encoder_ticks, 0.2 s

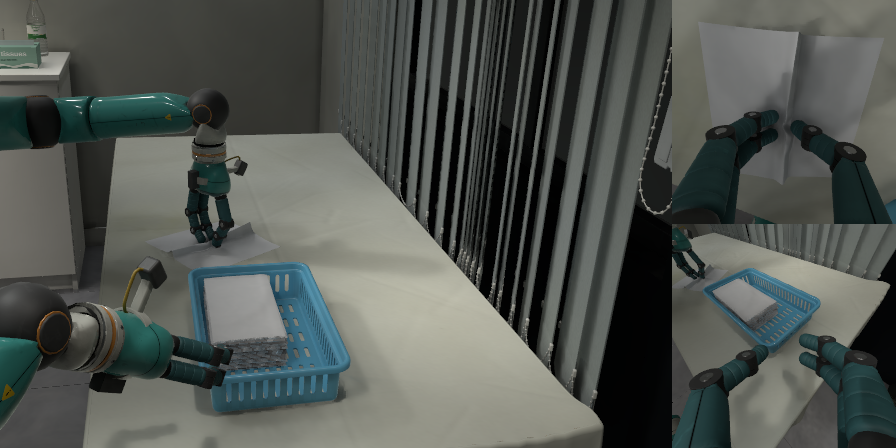R joints 42 69 -2 132 69 -55 101, 518 -171 877, 59 60 -54, 71 -71 0, 33, tips 0 -26 145, 12 24 146, -12 24 146. L joints 76 70 -33 80 -104 99 -36, 579 398 767, 0 0 -100, 53 -85 0, 13, tips 0 16 145, 12 -14 147, -12 -14 147. Torso joints 336. Camera 485 -872 1315, 23 90 -38, 97 -23 4
2531,2838,2024,3554,2835,1426,3195,33,0,-26,145,12,24,146,-12,24,146,2916,2850,1676,2959,865,3170,1639,13,0,16,145,12,-14,147,-12,-14,147,336

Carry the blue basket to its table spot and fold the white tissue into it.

2533,2837,2022,3553,2834,1425,3195,33,0,-26,145,12,24,146,-12,24,146,2912,2849,1675,2957,864,3167,1637,11,0,14,145,12,-13,146,-12,-13,146,336
